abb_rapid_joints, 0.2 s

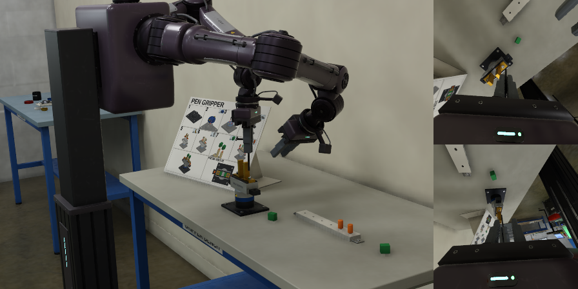R joints 75 71 -92 103 -63 38 26, 387 -204 208, -24 71 -66, -97 -20 13, 25. L joints 104 2 -115 101 -61 12 -40, 373 -61 193, -6 -4 -100, -74 -67 7, 5. Torso joints 830. Base. Camera -551 -1636 621, 45 86 -22, 88 -47 -5
T_ROB_R: MoveAbsJ [74.6,70.6,-92.1,102.8,-62.5,38.1,26.3], vmax, fine, tool0;
T_ROB_R: g_MoveTo 25.5;
T_ROB_L: MoveAbsJ [104.2,1.8,-114.5,100.6,-60.9,12.5,-39.6], vmax, fine, tool0;
T_ROB_L: g_MoveTo 4.6;
Set_torso [830.4];
Set_base [0.0,0.0,0.0];

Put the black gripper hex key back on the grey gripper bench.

T_ROB_R: MoveAbsJ [76.0,73.1,-91.0,109.3,-64.3,33.5,29.9], vmax, fine, tool0;
T_ROB_L: MoveAbsJ [100.8,7.0,-111.1,100.2,-59.4,15.1,-32.8], vmax, fine, tool0;
T_ROB_L: g_MoveTo 0.3;
Set_base [-0.1,-0.1,0.0];
